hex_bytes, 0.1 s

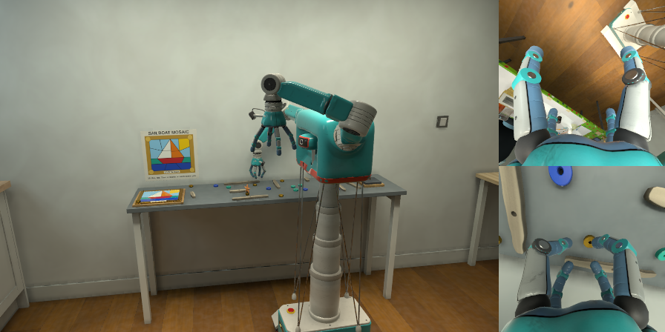R 41 670 2239, 0 100 0, -93 0 36, 43, tips 0 -28 123, 28 0 123, 0 28 123, -29 0 123. L 78 253 1177, 0 100 0, -17 0 99, 126, tips 0 73 123, 73 0 123, 0 -73 123, -73 0 123. Base. Camera 738, -1 26 97, 100 2 0

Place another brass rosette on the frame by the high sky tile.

800800800800800800A908008008008008008008008008008008008008008008008008008000008008008008008008008008008008008008006CD8007FF
